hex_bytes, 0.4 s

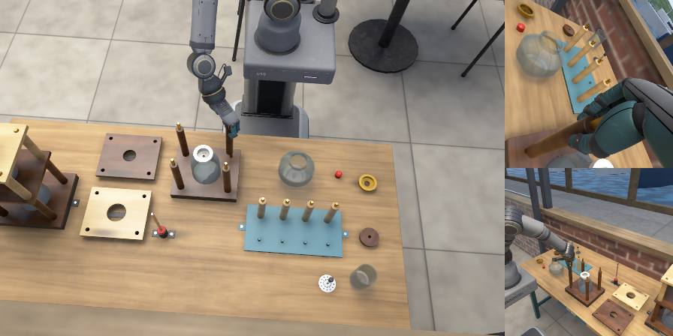R -38 1003 625, 0 100 0, 59 0 -80, 16, tips 12 23 105, 17 51 106, 3 52 105. Base. Camera 1206, 2 90 45, 100 -3 0

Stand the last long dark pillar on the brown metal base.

80D80883F7D181C7FFFC4800800800800800800800800800800800800
